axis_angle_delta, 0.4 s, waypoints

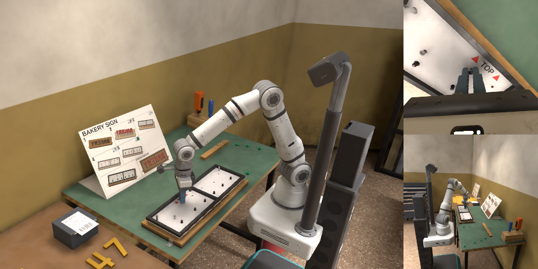R 357 410 880, 0 0 -100, 75 -66 0, 8. Base. Camera -340 1349 1762, 49 -74 -45, -82 -58 6

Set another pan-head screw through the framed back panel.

position: 0.0 0.0 -0.6; rotation: 0.68 0.14 -0.72 0.5; gripper: 0.0
base: 0.1 0.0 0.0
